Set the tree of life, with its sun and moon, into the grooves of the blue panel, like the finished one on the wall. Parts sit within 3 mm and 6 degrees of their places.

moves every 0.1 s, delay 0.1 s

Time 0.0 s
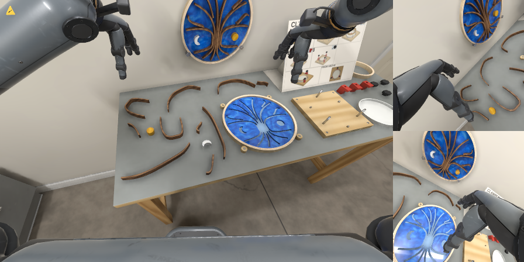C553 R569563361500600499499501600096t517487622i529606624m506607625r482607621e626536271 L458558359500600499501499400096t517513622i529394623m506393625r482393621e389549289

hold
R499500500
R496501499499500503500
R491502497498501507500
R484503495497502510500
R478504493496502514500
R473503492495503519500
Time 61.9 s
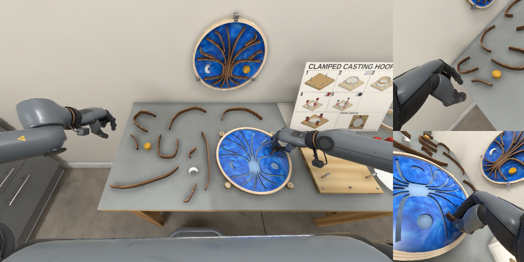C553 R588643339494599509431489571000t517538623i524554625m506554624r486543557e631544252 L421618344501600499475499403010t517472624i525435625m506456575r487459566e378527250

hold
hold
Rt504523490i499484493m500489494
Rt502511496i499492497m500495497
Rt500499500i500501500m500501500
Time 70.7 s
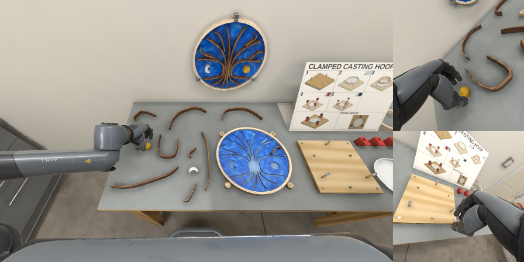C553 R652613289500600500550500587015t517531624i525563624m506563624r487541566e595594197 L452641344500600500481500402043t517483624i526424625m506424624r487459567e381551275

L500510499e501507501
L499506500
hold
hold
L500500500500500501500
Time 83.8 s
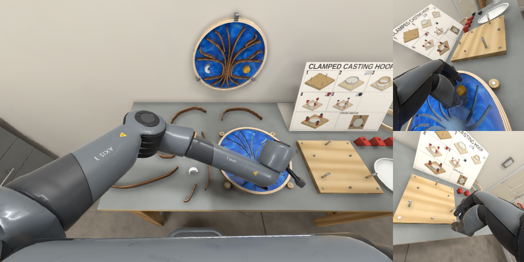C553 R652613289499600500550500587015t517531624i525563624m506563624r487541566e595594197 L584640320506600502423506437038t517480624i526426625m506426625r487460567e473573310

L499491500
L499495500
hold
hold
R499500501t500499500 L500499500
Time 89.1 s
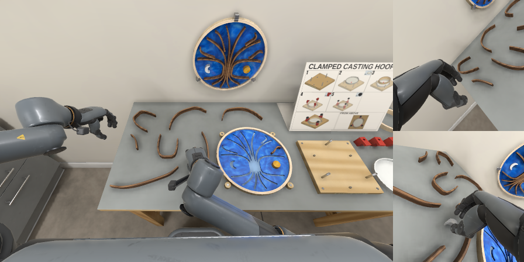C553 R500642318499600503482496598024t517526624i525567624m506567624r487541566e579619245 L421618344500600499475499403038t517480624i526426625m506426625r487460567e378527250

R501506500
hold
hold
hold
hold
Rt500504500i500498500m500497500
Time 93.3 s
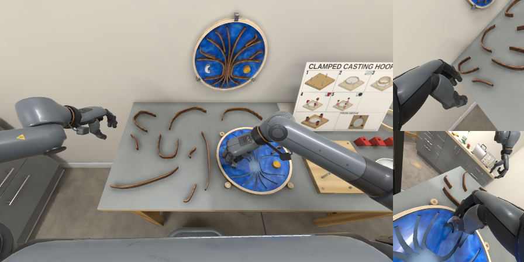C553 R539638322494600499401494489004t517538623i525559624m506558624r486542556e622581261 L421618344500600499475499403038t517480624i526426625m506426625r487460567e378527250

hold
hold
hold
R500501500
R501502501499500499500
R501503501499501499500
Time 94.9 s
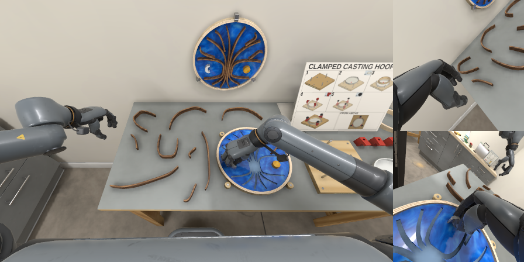C553 R539642323496600498401496489004t517538623i525560624m506558624r486542556e621583262 L421618345500600499475499403038t517480624i526426625m506426625r487460567e378527250

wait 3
Rt502513495i499492497m500493497
Rt499500500i500499500m500499500
Rt500499500i500501500m500501500
Rt500499500i500501500m500501500
Rt500498500i500502500m500502500
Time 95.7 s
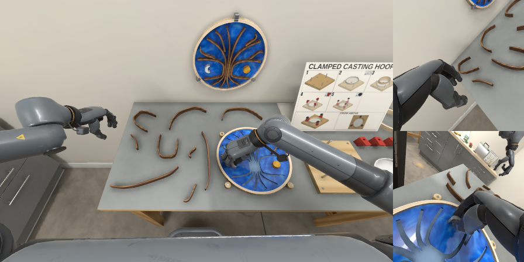C553 R539643323496600498401496489007t517537623i525561625m506559624r486542556e621583262 L421618345500600499475499403038t517480624i526426625m506426625r487460567e378527250

Rt500498500i500502500m500502500
Rt500493500i501505500m500506500r500499504
Rr500498506
Rm500503500r500498508
Rt500497500i500499500
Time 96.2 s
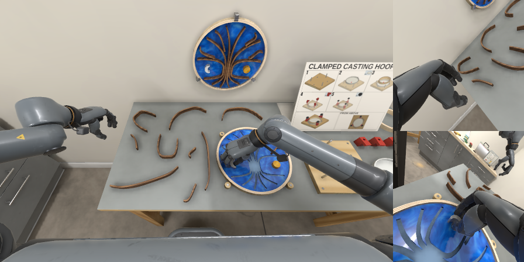C553 R539643323496600498401496489019t517531623i525566625m506565624r487541560e620583262 L421618344500600499475499403038t517480624i526426625m506426625r487460567e378527250

Rr500500504
hold
R500499500
Rr500500501
hold
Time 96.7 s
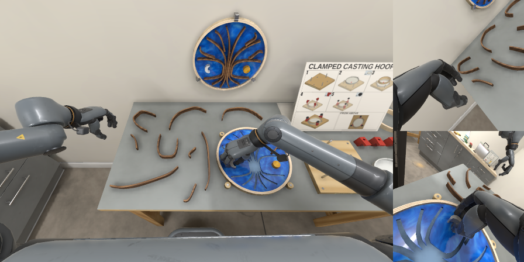C553 R539643323496600498401496489021t517528623i525566625m506566624r487540566e620583262 L421618344500600499475499403038t517480624i526426625m506426625r487460567e378527250

R500499500
R500497500
R500495500
R500492499
R500489499
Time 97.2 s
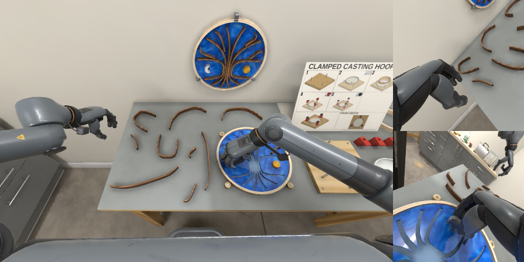C553 R540641323496600498401496489021t517528623i525566625m506566624r487540567e621583262 L421618344500600499475499403038t517480624i526426625m506426625r487460567e378527250

R500489500
R500490500
R500493500
R500497500
hold
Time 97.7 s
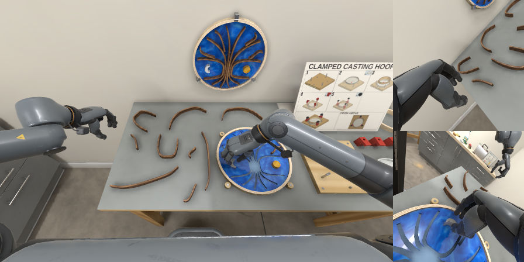C553 R540636323496600498401496489021t517528623i525566625m506566624r487540567e622581262 L421618344500600499475499403038t517480624i526426625m506426625r487460567e378527250

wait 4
R499500499
hold
hold
hold
R500496500t500498501i500502500m500502500
R500492500501500500500
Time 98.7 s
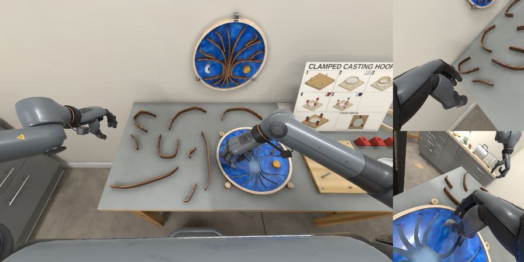C553 R539635322496600498401496489022t517527623i525566625m506566624r487540567e622580262 L421618344500600499475499403038t517480624i526426625m506426625r487460567e378527250

R498491500505499498500t500499500i500501500m500501500
R497492500508499497500
R497495500508499497500
R497498500506499498500
hold
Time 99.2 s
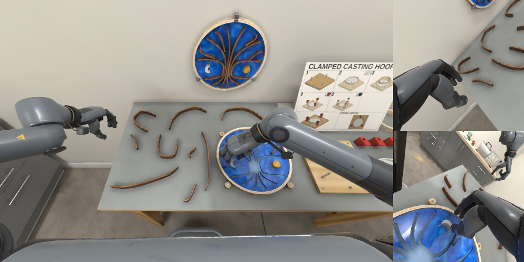C553 R538632323500600509401501487024t517527623i525567625m506567624r487540567e623579261 L421618345500600499475499403038t517480624i526426625m506426625r487460567e378527250

R500501500501500500500
hold
hold
R501502498500501499500
R501506497501501498500
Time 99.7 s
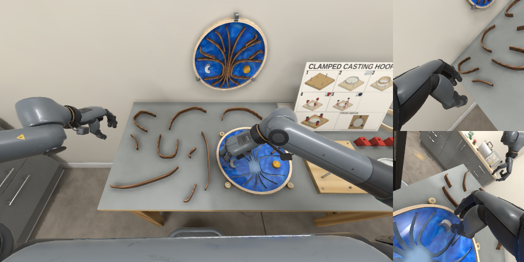C553 R538632323500600510401502487024t517526623i525567625m506567624r487540567e623579261 L421618344500600499475499403038t517480624i526426625m506426625r487460567e378527250

R501512497501501498500
R502516497501501498500
R502516498
R500513499
R500509500
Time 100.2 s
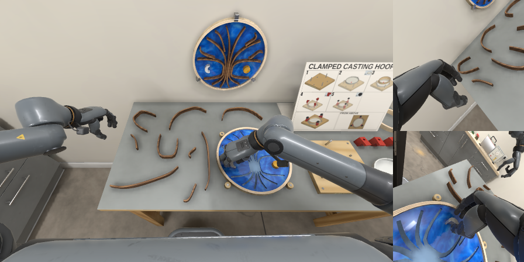C553 R539640322503599511401505489024t517526623i525567625m506567624r487540567e622581259 L421618344500600499475499403038t517480624i526426625m506426625r487460567e378527250

R500506500
hold
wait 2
Rt500504500i499495500m500495500
hold
Rt500504500i499494500m500495500
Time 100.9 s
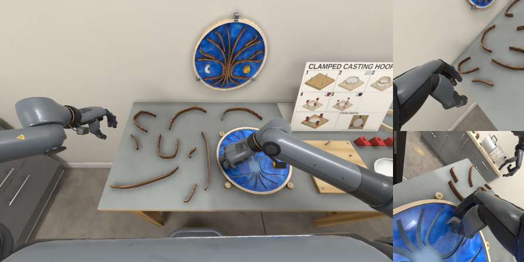C553 R539642322503599511401505489020t517528623i525565625m506564625r487540567e622581259 L421618344500600499475499403038t517480624i526426625m506426625r487460567e378527250

Rt500504500i499494500m500495500
Ri499494500m500495500
Rt500503500i500499499m500495500
Rt500504500i500500499m500499500
R501501500t500499500i500498500
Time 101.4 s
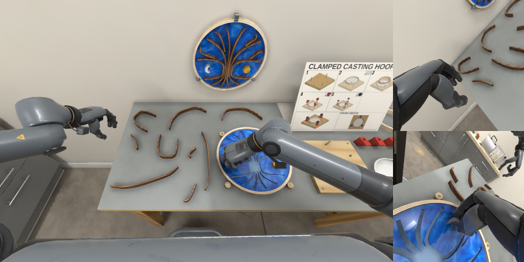C553 R539642321503599511401505489009t517533623i525559625m506558625r487540567e622581259 L421618345500600499475499403038t517480624i526426625m506426625r487460567e378527250

Rt501509497i499492498m500495497r500500499
Rt502519492i499486495m500489494r500500497
Rt502520492
Rt502518493i499489496m500492496r500500497
Rm500492497r500500497
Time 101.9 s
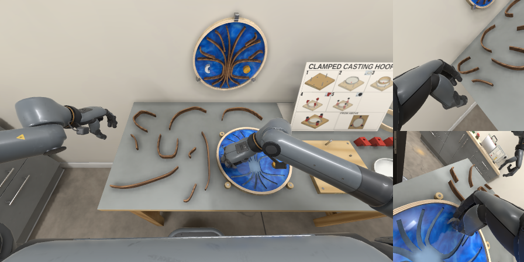C553 R539642321504599511401505489005t517535623i524557624m506556623r487540564e622581259 L421618344500600499475499403038t517480624i526426625m506426625r487460567e378527250

Rr500500497
Rt502517494r500500497
hold
Ri499488496r500501497
hold
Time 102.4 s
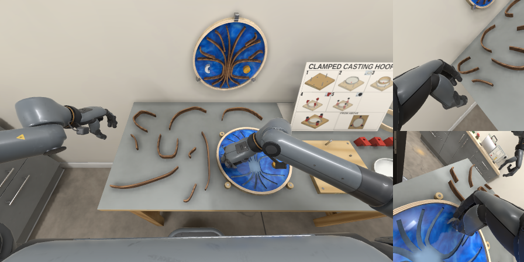C553 R539642321503599511401505489005t517535623i524557625m506556624r487540560e622581259 L421618344500600499475499403038t517480624i526426625m506426625r487460567e378527250

R500500501499500501500
Rr500501499
R501500501499500501500
R501500501498500502500
hold
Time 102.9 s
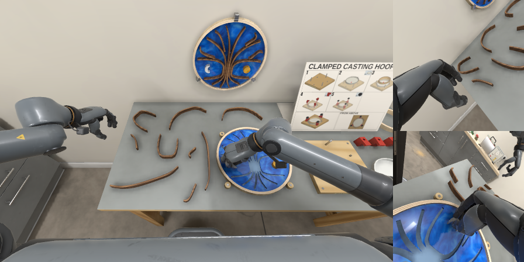C553 R539642322502599510401503489005t517535623i524556625m506556624r487542557e622581259 L421618345500600499475499403038t517480624i526426625m506426625r487460567e378527250

R500500501499499502500t502521492i499487494m500491495r500501499
R500500501499499502500t503523491i499486494m500489495
R500501501499500501500t502521492i499487495m500491496
R500501501498500501500t502519493i499488495m500492496
R500500501498500502500
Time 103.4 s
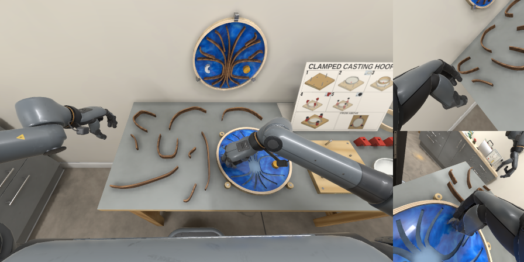C553 R539642322499600507401500488004t517535623i524556625m506556624r486543556e622582260 L421618345500600499475499403038t517480624i526426625m506426625r487460567e378527250

R500500501499500502500t503522491i499486494m500490495
R500501501499500502500t502521492i499487495m500491496
Rt502519493i499488495m500492496
R500500501499500501500t503522491i499487494m500491495
R500500501498500502500t503525490i499485494m500489495
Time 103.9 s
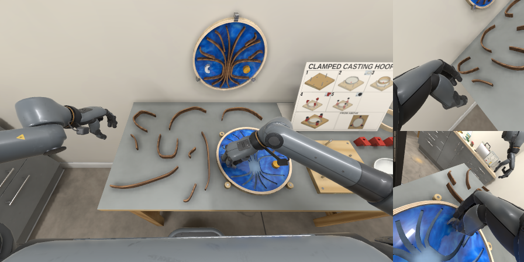C553 R539642322496600505401497488005t517535623i524556625m506556624r486543556e622582260 L421618345500600499475499403038t517480624i526426625m506426625r487460567e378527250

Rt503523491i499486494m500490495
R500501501499500501500t502518494i499489496m500493497
R500501501499500502500t502520492i499487495m500491495
R500500501499500502500t503523491i499485494m500490495
R500501501499500502500t503526489i499484493m500488494
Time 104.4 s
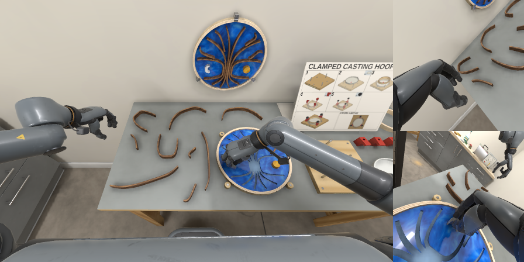C553 R539641322493600502401493489004t517535623i524557625m506556624r486543556e621582260 L421618345500600499475499403038t517480624i526426625m506426625r487460567e378527250

R500501501498499502500
R500500500500500500500
R500500500500500500500t503525489
hold
R500500501500500500500
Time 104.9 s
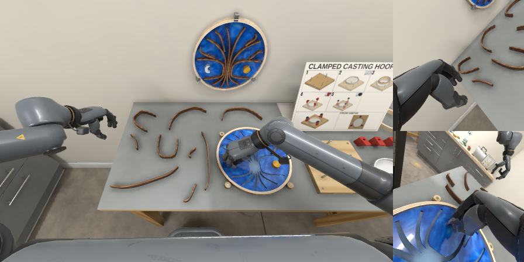C553 R539642322491600501401491488004t517536623i524557625m506556624r486543556e621582260 L421618344500600499475499403038t517480624i526426625m506426625r487460567e378527250

hold
hold
Rt503524490
R500501500499500501500t502517494i499488495m500492496
R499501501
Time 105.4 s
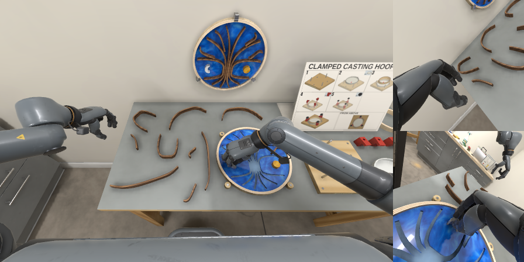C553 R539642322491600500401491489004t517536623i524557625m506556624r486543556e621582260 L421618345500600499475499403038t517480624i526426625m506426625r487460567e378527250

R499501501499499502500t502520492i499487494m500491495
R500501501499499502500t502523491i499485494m500490495
R500501501499499502500t503525489i499484493m500488494
R499501501
R499501501499500502500t502525489
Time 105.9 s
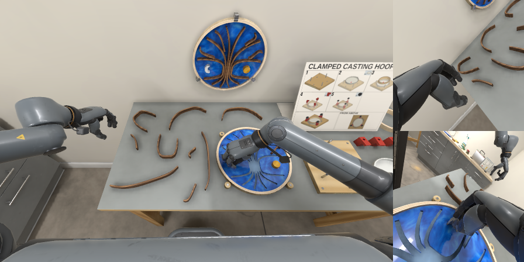C553 R539642322488599499402488487004t518536622i524557625m506556624r486543556e621583260 L421618345500600499475499403038t517480624i526426625m506426625r487460567e378527250

R499501501499500502500
R499501501499499502500
R499501502499499502500
hold
R500500500500500500500
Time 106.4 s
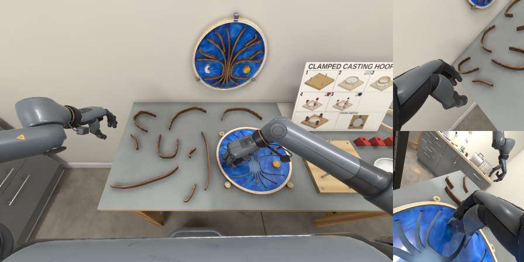C553 R539642323485599497402485487004t518536622i524557625m506556624r486543556e621584260 L421618345500600499475499403038t517480624i526426625m506426625r487460567e378527250

hold
hold
hold
hold
hold
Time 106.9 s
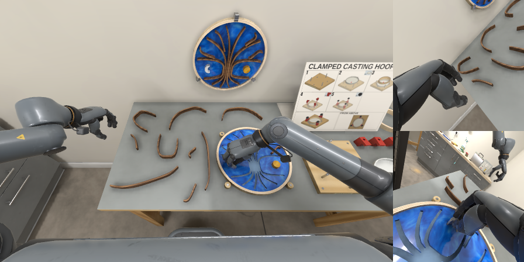C553 R539641322485599497402485487004t517536622i524557625m506556624r486543556e621583260 L421618345500600499475499403038t517480624i526426625m506426625r487460567e378527250

hold
R499501501
hold
R499501501500498501500
R498501502500495501500
R498500501500495500500
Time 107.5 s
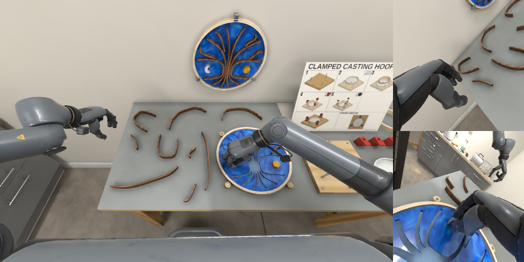C553 R539642322485599497402485486004t518536622i524557625m506556624r486543556e620584260 L421617345500600499475499403038t517480624i526426625m506426625r487460567e378527250

R498500500501496500500
R499501499
R500501498500500500500
R501500498499503500500t501522491m500489493
R501500499499504500500t501516494i499488495m500491495
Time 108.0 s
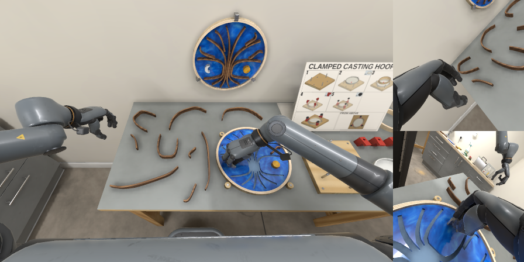C553 R538642322485599497403485481004t517536622i524557625m506556624r486543556e620584261 L421618344500600499475499403038t517480624i526426625m506426625r487460567e378527250

R501501501499505500500
R501501502499506500500
R501501501500505500500m500491496
R500501501500504500500
R499501501499503500500
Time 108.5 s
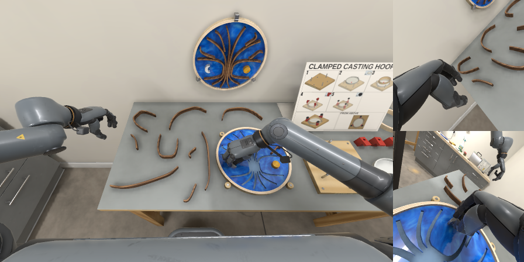C553 R539642322485599497402484490005t516535623i524556624m506556624r486543556e621584259 L421618344500600499475499403038t517480624i526426625m506426625r487460567e378527250

R498501500
R499501500501498500500
R500501499502494500500
R500501499501495500500
hold
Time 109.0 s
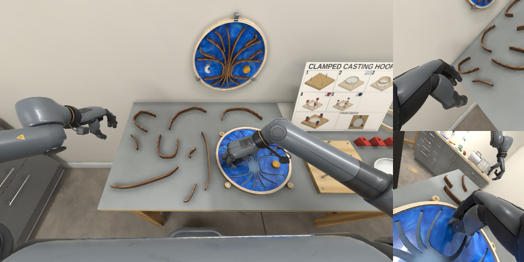C553 R538642322485599497402484488005t516535622i524556624m506556624r486543556e620584260 L421618344500600499475499403038t517480624i526426625m506426625r487460567e378527250

hold
R500500500t503514496i499491497m500492496
Rt501505499i500497499m500497499
Rt500499500i500501500m500501500
Ri500501500
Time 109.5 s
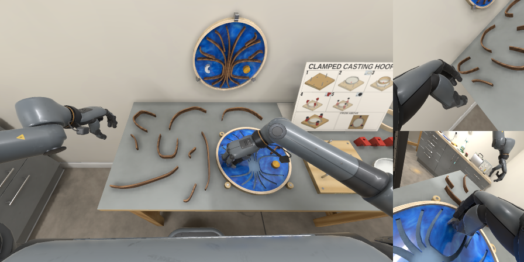C553 R538642322485599497402485487006t516535623i524557625m506557625r486543556e620584260 L421618344500600499475499403038t517480624i526426625m506426625r487460567e378527250

Rt500499500i500502500m500502500
Rt500498500i500502500m500502500
Rt500495500i501506500m500506500r500499501
Rt500494500i501506500m500507500r500499505
Rt501496501r500497506
Rt501499501m500502500r500498507
